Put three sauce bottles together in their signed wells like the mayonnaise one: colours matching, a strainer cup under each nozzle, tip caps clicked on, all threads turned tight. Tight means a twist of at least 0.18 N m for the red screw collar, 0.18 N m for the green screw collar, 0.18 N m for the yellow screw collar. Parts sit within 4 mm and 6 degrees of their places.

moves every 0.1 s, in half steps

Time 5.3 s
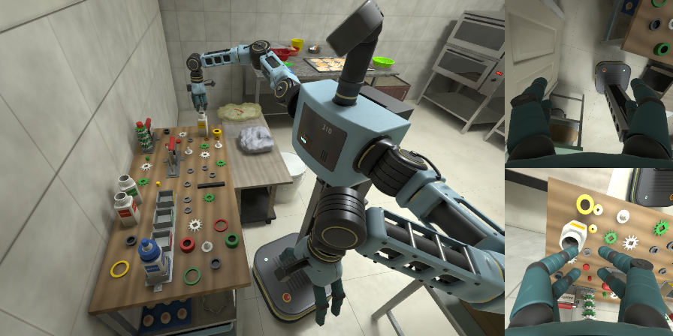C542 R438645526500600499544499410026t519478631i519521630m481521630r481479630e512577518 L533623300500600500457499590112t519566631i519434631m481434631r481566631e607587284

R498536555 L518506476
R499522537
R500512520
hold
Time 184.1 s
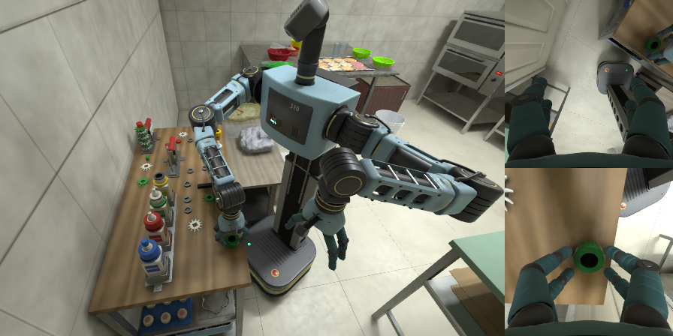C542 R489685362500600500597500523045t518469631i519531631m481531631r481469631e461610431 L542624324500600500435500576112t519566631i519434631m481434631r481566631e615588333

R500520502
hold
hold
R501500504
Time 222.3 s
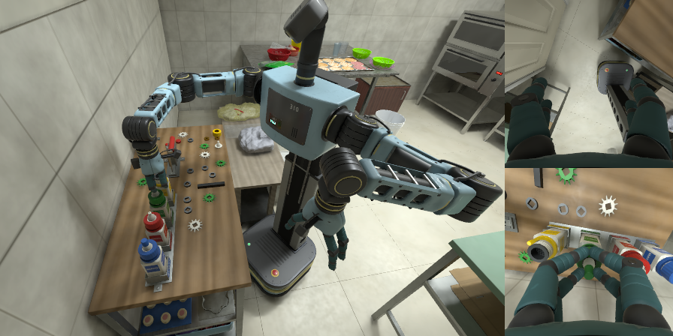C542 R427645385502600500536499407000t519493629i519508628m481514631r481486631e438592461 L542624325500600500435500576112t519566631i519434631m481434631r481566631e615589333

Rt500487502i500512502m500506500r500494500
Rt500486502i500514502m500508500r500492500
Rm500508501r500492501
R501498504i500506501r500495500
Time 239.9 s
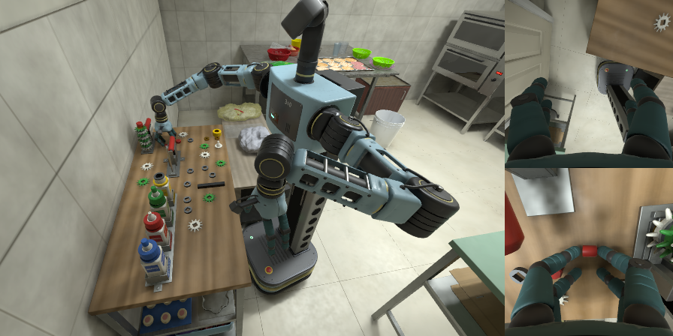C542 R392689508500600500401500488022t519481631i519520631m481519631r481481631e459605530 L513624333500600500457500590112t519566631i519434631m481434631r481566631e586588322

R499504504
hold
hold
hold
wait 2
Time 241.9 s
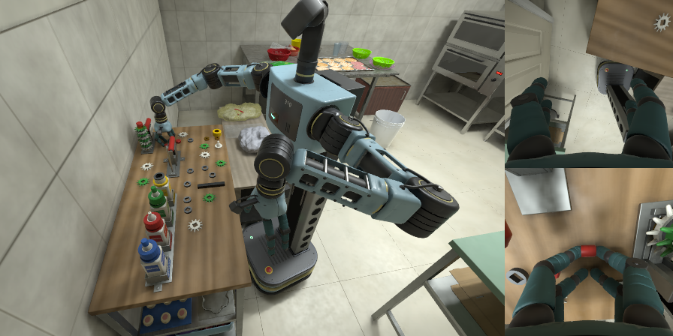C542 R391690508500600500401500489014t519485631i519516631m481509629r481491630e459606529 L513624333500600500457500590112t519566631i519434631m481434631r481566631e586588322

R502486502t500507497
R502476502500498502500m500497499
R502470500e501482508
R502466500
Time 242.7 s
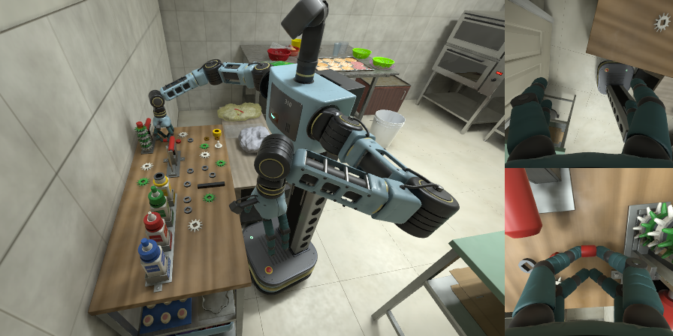C542 R391682508499600500401499488013t519486631i519516631m481507628r481494628e459602532 L513624333500600500457500590112t519566631i519434631m481434631r481566631e586588322

R502490502
hold
hold
hold
R502486500
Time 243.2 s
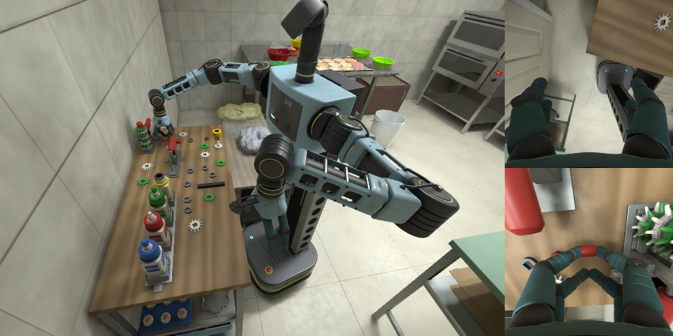C542 R391681508499600500401500488013t519486631i519516631m481507628r481494628e460601533 L513624333500600500457500590112t519566631i519434631m481434631r481566631e586588322

R504468499500500498500
R504436499
R508408499
R514392497
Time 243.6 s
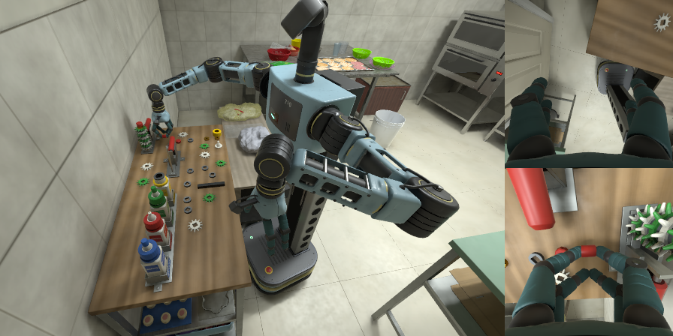C542 R391674508500600500401500489013t519486631i519516631m481507628r481494628e461599534 L513624333500600500457500590112t519566631i519434631m481434631r481566631e586588322

R523392494500500500500
R537412489
R550438485
R564468480
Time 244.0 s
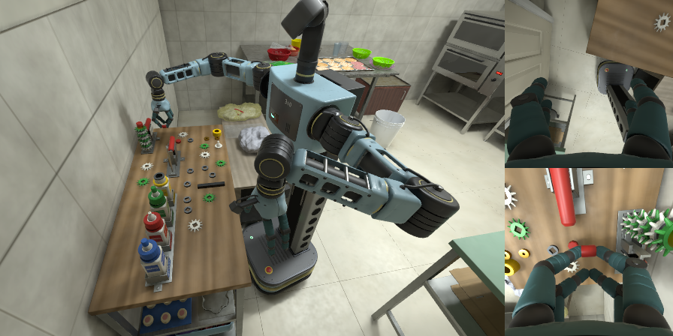C542 R396659507500600500401500489013t519486631i519516631m481507628r481494628e465595540 L513624333500600500457500590112t519566631i519434631m481434631r481566631e586588322

R569492477
R562506481
R546510486
R527508491
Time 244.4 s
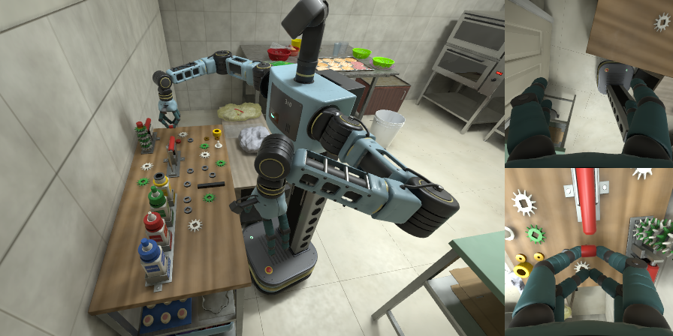C542 R405658503499600500401499488013t519486631i519516631m481507628r481494628e469594545 L513624333500600500457500590112t519566631i519434631m481434631r481566631e586588322

hold
hold
R504500499
hold
hold
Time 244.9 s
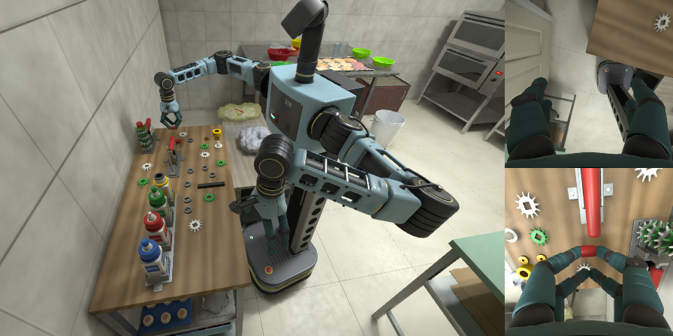C542 R406659503500600500401500489013t519486631i519516631m481507628r481494628e470594545 L513624333500600500457500590112t519566631i519434631m481434631r481566631e586588322

B501503498
B503511493
B506524485
B509536477
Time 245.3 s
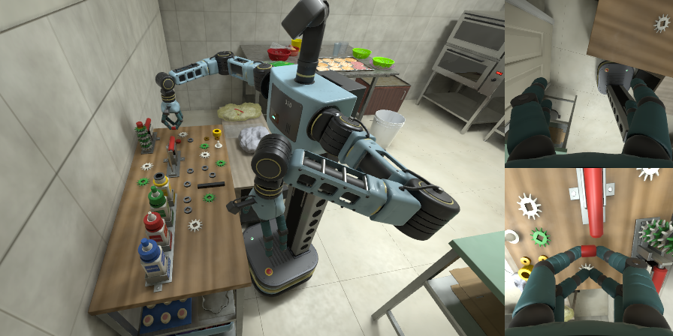C542 R408659503500600499400500491013t519486631i519516631m481507628r481494628e473594542 L511623331500600499459501591112t519566631i519434631m481434631r481566631e584588317

B513547470
B515554465
B516559462
B517561461
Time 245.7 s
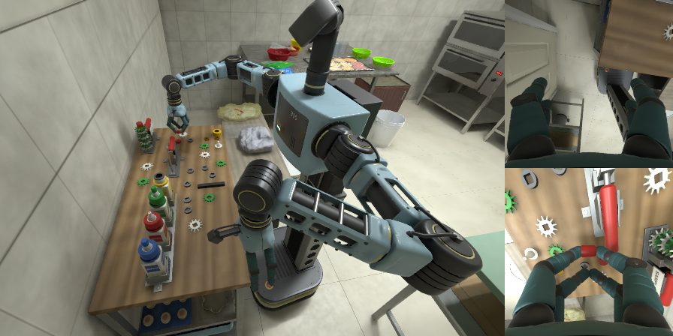C542 R417659494500600500400500499013t519486631i519516631m481507628r481494628e486594528 L505624314500600500467500594112t519566631i519434631m481434631r481566631e575588293

B517560462
B516555464
B513548468
B510540474
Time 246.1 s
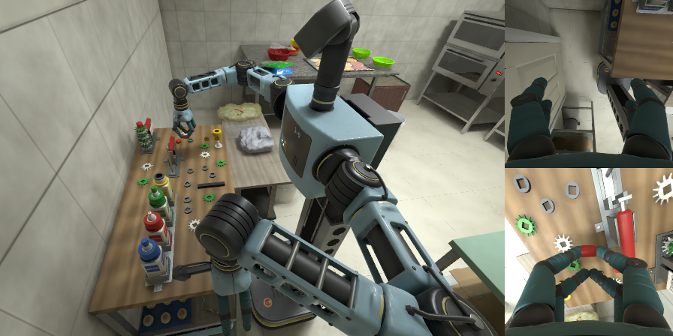C542 R426659484500600500400500510013t519486631i519516631m481507628r481494628e498594511 L494624296500600500477500597112t519566631i519434631m481434631r481566631e562588267

B507529482
R503500508 B505516490
hold
hold
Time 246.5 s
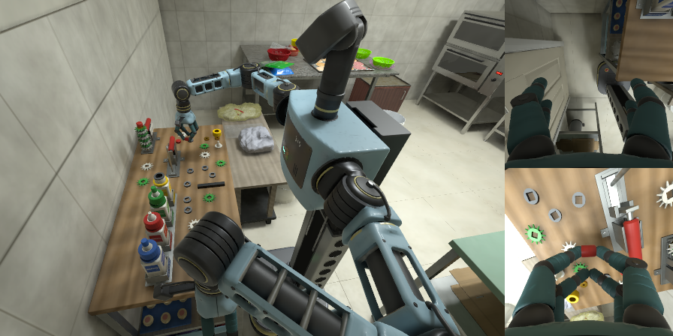C542 R430658479500600500401500515013t519486631i519516631m481507628r481494628e502594505 L489624288500600500482500598112t519566631i519434631m481434631r481566631e557588259

hold
hold
hold
hold
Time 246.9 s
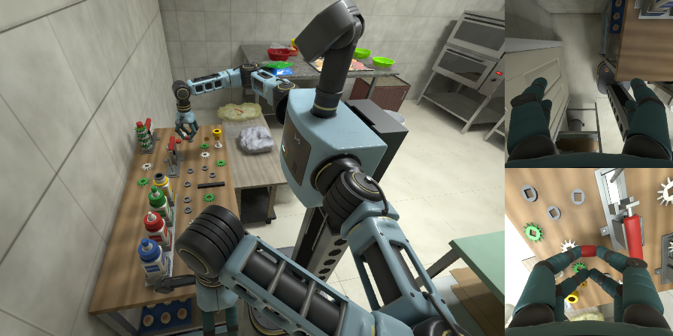C542 R430659481500600500401500515013t519486631i519516631m481507628r481494628e502594505 L489624289500600500482500598112t519566631i519434631m481434631r481566631e557588259

hold
hold
Rt500506499i500488496
hold
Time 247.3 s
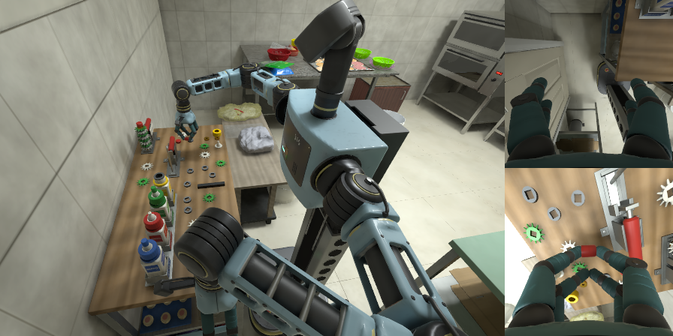C542 R430659480500600500401500515013t519486631i519516631m481507628r481494628e502594505 L489624289500600500482500598112t519566631i519434631m481434631r481566631e557588259

hold
hold
R506500489500492500500
R512502475500484500500
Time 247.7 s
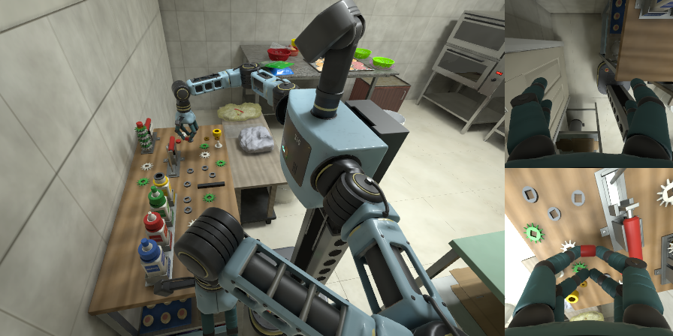C542 R430659480500600500401500514013t519485632i519515631m481507628r481494628e502594505 L489624289500600500482500598112t519566631i519434631m481434631r481566631e557588259

R523504447500470500500
R532506421500460500500
R540508397500454500500
R545512380500450500500
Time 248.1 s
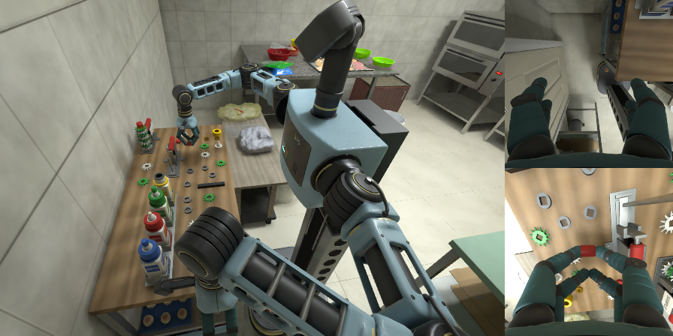C542 R434660469500600500400500495013t519485632i519515631m481507628r481494628e501595504 L489624289500600500482500598112t519566631i519434631m481434631r481566631e557588259

R550512373500450500500
R551514369498448500500
R551512369498450500500
R553514368498450500500e448510463
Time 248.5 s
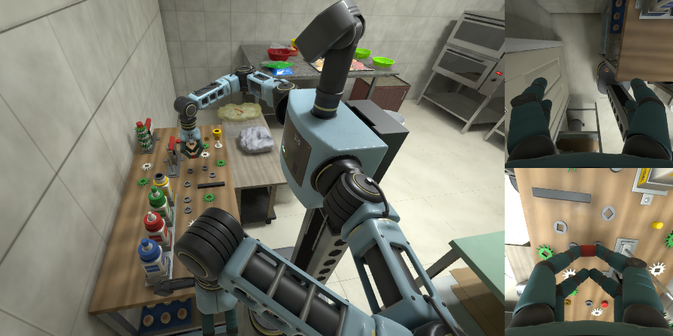C542 R442662449500600501406500467013t519485632i519515631m481507628r481494628e496596501 L489624289500600500482500598112t519566631i519434631m481434631r481566631e557588259

R553514368500450498500e441506456
R553514368498448498500
R551512369498448498500
R551512369498450500500
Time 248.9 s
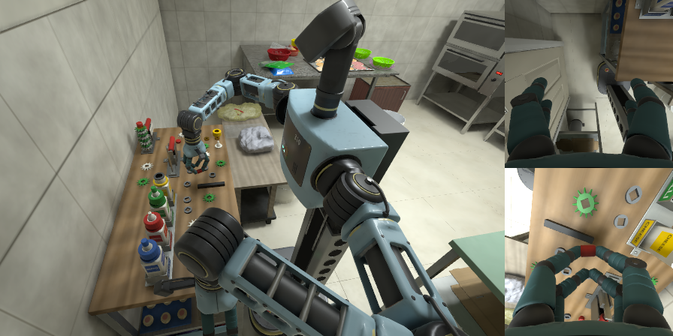C542 R449665428500600500418500442013t519485632i519515631m481507628r481494628e487598493 L489624289500600500482500598112t519566631i519434631m481434631r481566631e557588259

R553512368498450500500
R553514368500450500500
R553514368498450500500e437516398
R551514369498450500500
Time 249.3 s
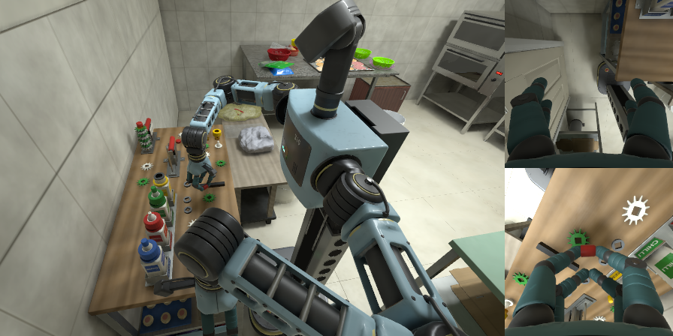C542 R457667406500600501437501422013t519485632i519515631m481507628r481494628e476601479 L489624289500600500482500598112t519566631i519434631m481434631r481566631e557588259

R551512369498450500500
R551512369498448500500
R552514371498448500500
R552518373498448500500
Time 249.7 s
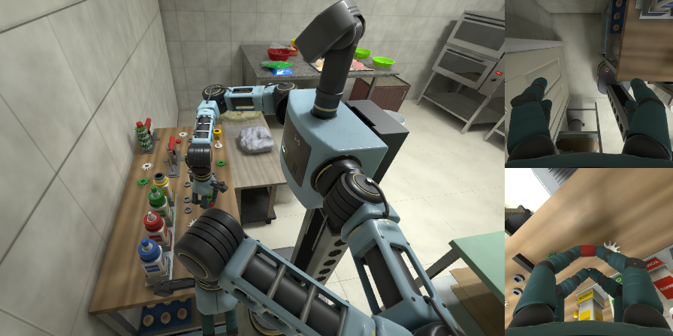C542 R464669388500600501458500409013t519485632i519515631m481507628r481494628e468604460 L489624289500600500482500598112t519566631i519434631m481434631r481566631e557588259

R548528384498450500500
R541536399498450500500
R531546425498450500500e503520416
R521550449498450500500e505516440
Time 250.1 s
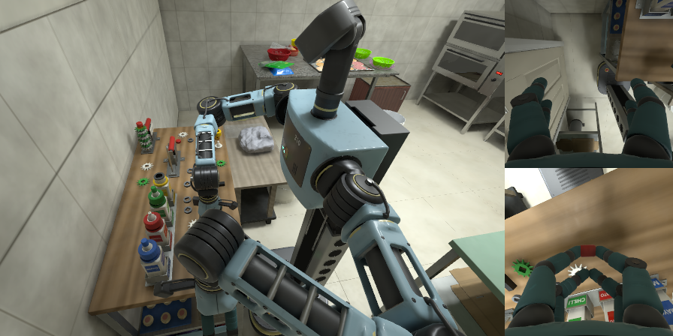C542 R472675367500600501489501401013t519485632i519515631m481507628r481494628e467608443 L489624288500600500482500598112t519566631i519434631m481434631r481566631e557588259

R513544471498458500500
R506534489498466500500
R504522497498478500500
hold
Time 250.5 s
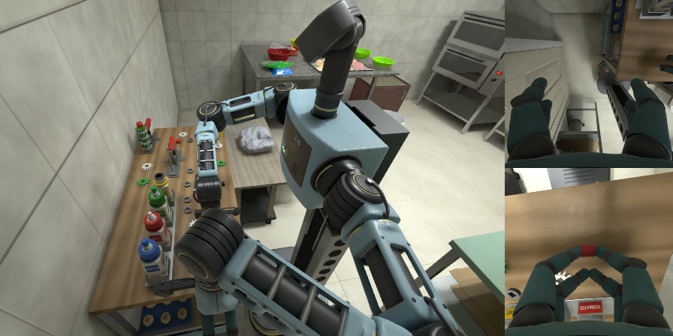C542 R473681364500600500510500400013t519485632i519515631m481507628r481494628e468609438 L489624289500600500482500598112t519566631i519434631m481434631r481566631e557588259

hold
hold
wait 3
R501500504
R501500506
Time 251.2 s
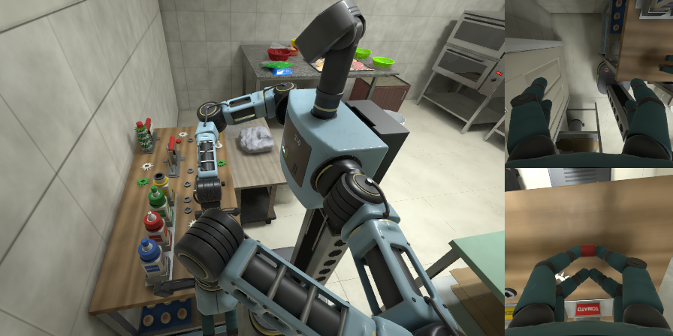C542 R473682364500600500512500401013t519485632i519515631m481507628r481494628e468610438 L489624288500600500482500598112t519566631i519434631m481434631r481566631e557588259

Rt500507497i500490497
hold
hold
hold
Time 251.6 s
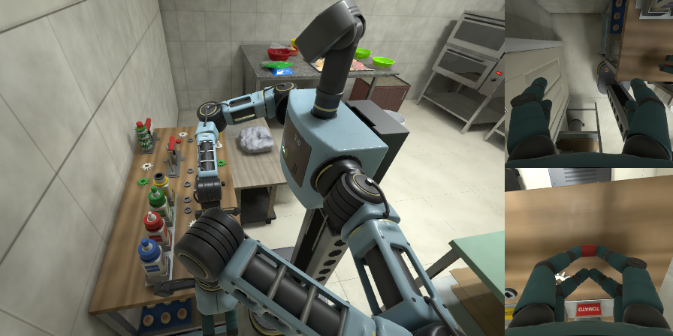C542 R473682364500600500512500401013t519486631i519516631m481507628r481494628e468610439 L489624288500600500482500598112t519566631i519434631m481434631r481566631e557588259

R500504502
R498510502
R498520502502500500500
R500526502
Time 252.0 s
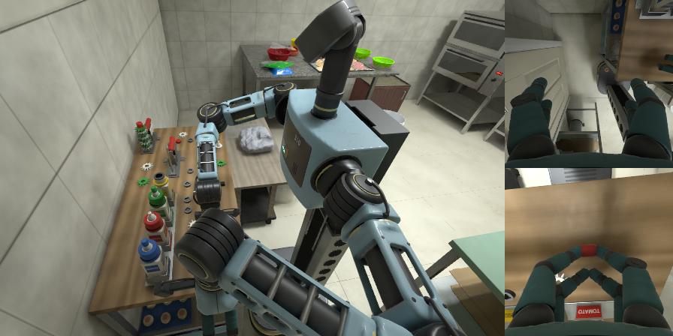C542 R473684364500600500512500401013t519486631i519516631m481507628r481494628e468610438 L489624288500600500482500598112t519566631i519434631m481434631r481566631e557588259

R502532502
R502532502
R502528502
R502522502
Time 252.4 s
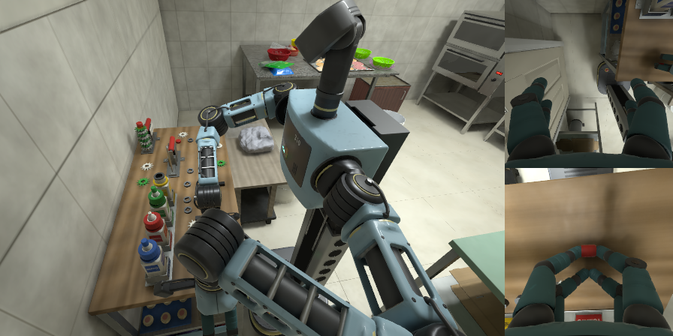C542 R473688364500600501512501401013t519486631i519516631m481507628r481494628e469613437 L489624288500600500482500598112t519566631i519434631m481434631r481566631e557588259

hold
R501508504
hold
hold
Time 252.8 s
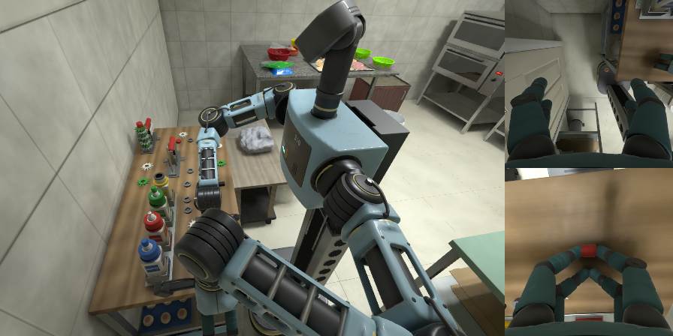C542 R473690364500600501512501401013t519486631i519516631m481507628r481494628e469614437 L489624288500600500482500598112t519566631i519434631m481434631r481566631e557588259

hold
R502498502
hold
Ri500488496
hold
Rt500504498i500491496m500498499r500502499
R502500502498502500500t500502500i500497499m500499500r500501500
Rt500499500i500502500m500501500r500499500
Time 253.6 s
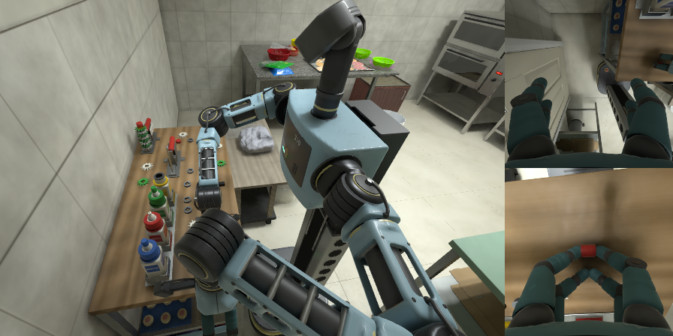C542 R473690364500600500511500401014t519485631i519516631m481507629r481493629e469614437 L489624288500600500482500598112t519566631i519434631m481434631r481566631e557588259

Rt500497500i500504500m500503500r500497500
Rt500495500i500505500m500505500r500495500
Rt500490500i500509500m500512502r500487502
Rt500493500i500505500m500512502r500487502
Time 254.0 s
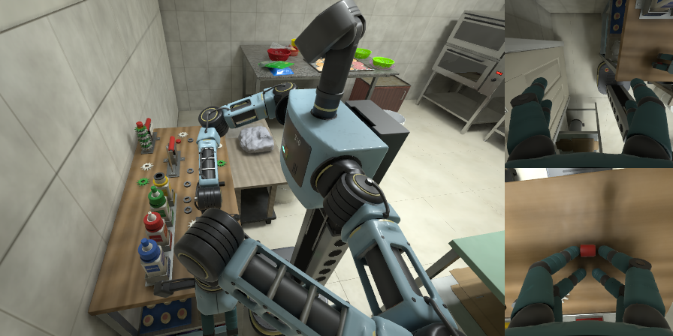C542 R473690364500600500511500401028t519478631i519523631m481514630r481486630e469614437 L489624288500600500482500598112t519566631i519434631m481434631r481566631e557588259

Rt500496500m500511502r500489502
R500498502
R500494502
R500490502500498500500
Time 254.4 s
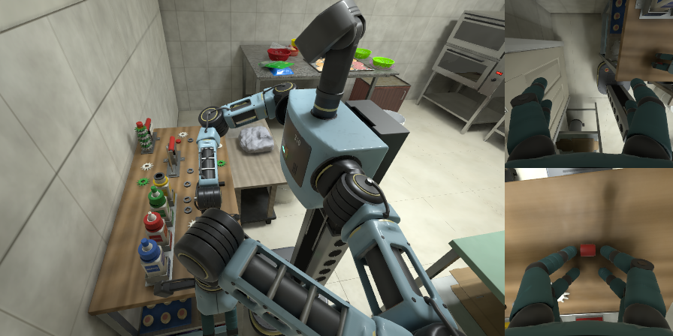C542 R473690364500600500511500401032t519476631i519524631m481522631r481478631e469614438 L489624288500600500482500598112t519566631i519434631m481434631r481566631e557588259

R503482504r500499500
R502474502m500501500r500499500
R504468501
R506466497500502500500
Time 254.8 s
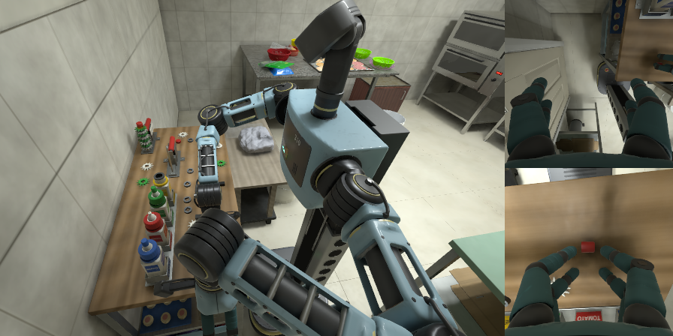C542 R473686364500600500512500401032t519476631i519524631m481523631r481477631e469613438 L489624288500600500482500598112t519566631i519434631m481434631r481566631e557588259

R515468491500508500500
R521474484500518500500
R529482479500530500500
R530488476500538500500
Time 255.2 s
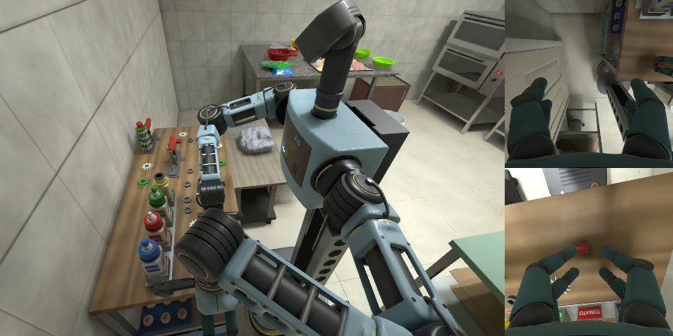C542 R476682362500600500504500400032t519476631i519524631m481523631r481477631e469612436 L489624288500600500482500598112t519566631i519434631m481434631r481566631e557588259

R523494484500548500500e504504479
R513498492500556500500e504506487
R506498499500578500500e504508497
R502500502500598500500
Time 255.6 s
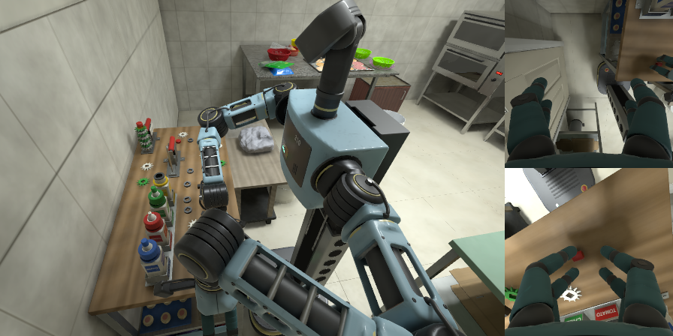C542 R478682359500600500467500406032t519476631i519524631m481523631r481477631e469613434 L489624288500600500482500598112t519566631i519434631m481434631r481566631e557588259

R501498504500614500500
R500500502500620500500
R500500502500622500500e507520503
R502500502500620500500
